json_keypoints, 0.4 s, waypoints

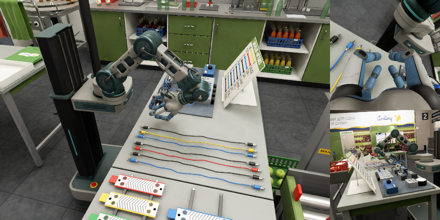R 368 -164 928, -81 12 -58, 25 96 -15, 35, tips 0 -27 157, 27 0 157, 0 27 157, -27 0 157. Base. Camera 572 -1043 1584, -14 80 -59, 99 17 -1
{"arm": {"points": [465.3, -178.0, 996.9, 361.5, -190.2, 931.9, 375.0, -137.8, 923.5], "thumb": [0.0, -26.8, 157.3], "index": [26.7, 0.0, 157.0], "middle": [0.0, 26.9, 157.5], "ring": [-27.3, 0.0, 157.1]}, "base": [0.0, 0.0, 0.000]}

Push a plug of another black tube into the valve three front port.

{"arm": {"points": [456.9, -177.1, 1006.0, 363.0, -194.2, 928.2, 354.9, -142.9, 946.1], "thumb": [0.0, -27.2, 156.9], "index": [26.0, 0.0, 157.1], "middle": [0.0, 27.2, 157.6], "ring": [-27.2, 0.0, 157.1]}, "base": [0.1, 0.0, 0.000]}
